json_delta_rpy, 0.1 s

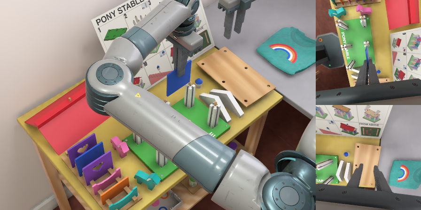R 600 -314 913, -1 0 -100, -14 -99 0, 37. L 579 -23 949, 0 0 -100, 100 -6 0, 4. Base. Camera -26 666 1908, 45 -44 -78, -70 -71 0

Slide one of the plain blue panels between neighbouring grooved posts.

{"right": {"position": {"x": 0.3, "y": -0.4, "z": 0.6}, "rotation": {"roll": 0.0, "pitch": 0.1, "yaw": 0.2}}, "left": {"grip": 0.00}}
